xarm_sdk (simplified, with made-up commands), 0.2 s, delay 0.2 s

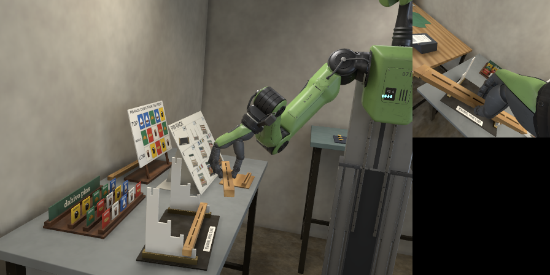R 509 -417 233, 5 5 -100, 27 -96 -4, 19, tips 14 30 125, 22 63 126, 5 65 125, -13 67 122. Base. Camera 1407 -148 552, -91 -34 -23, -37 93 7
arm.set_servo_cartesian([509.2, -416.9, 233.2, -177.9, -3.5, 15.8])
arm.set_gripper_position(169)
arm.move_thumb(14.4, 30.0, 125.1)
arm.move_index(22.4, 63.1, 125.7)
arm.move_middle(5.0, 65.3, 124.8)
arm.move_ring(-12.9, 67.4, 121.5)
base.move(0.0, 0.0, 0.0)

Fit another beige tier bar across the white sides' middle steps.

arm.set_servo_cartesian([512.3, -469.9, 181.2, -178.9, -1.1, 12.8])
arm.set_gripper_position(39)
arm.move_thumb(16.7, 47.3, 120.0)
arm.move_index(20.9, 49.8, 121.1)
arm.move_middle(4.3, 62.0, 123.7)
arm.move_ring(-12.8, 67.0, 121.4)
base.move(0.1, 0.0, 0.0)
